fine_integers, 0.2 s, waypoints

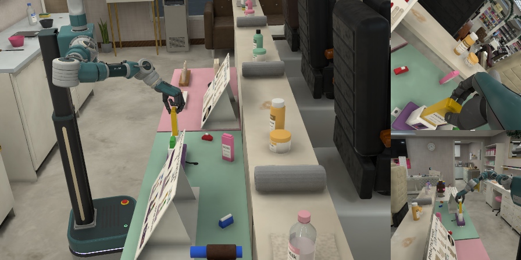R 426 -392 1034, 6 -11 -99, 98 -20 8, 18, tips 16 26 126, 22 58 125, 4 58 124, -9 40 66, -21 39 60. Base. Camera 275 -2109 1812, 12 88 -45, 99 -16 -5
42562,-39221,103364,23452,19045,-341,1750,1638,2575,12585,2193,5807,12455,413,5842,12386,-950,3987,6611,-2112,3924,5957,0,0,0

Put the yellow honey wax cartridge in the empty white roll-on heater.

42589,-39141,101881,23451,19048,-340,257,1685,5485,11672,2003,4517,12007,466,4785,11851,-949,3981,6604,-2113,3933,5934,2,-5,-1
